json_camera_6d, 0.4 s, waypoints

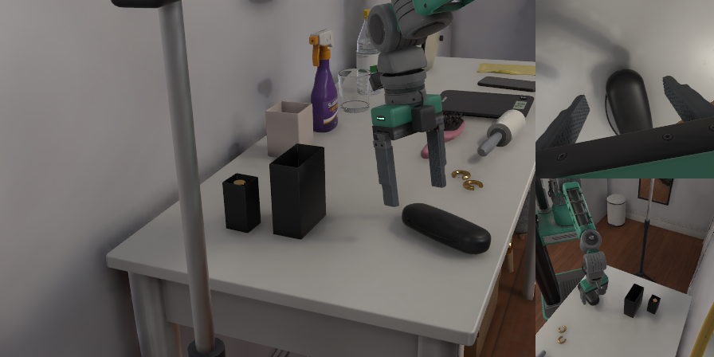R 238 16 1162, 15 95 26, 81 -27 52, 98. Camera 547, -5 -92 -39
{"arm": {"position": [0.238, 0.016, 1.162], "rotation": [-0.568, -0.129, 0.813, 0.808, -0.272, 0.522], "gripper": 0.098}}

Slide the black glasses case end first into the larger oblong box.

{"arm": {"position": [0.245, 0.062, 1.175], "rotation": [-0.572, -0.127, 0.810, 0.806, -0.272, 0.526], "gripper": 0.090}}
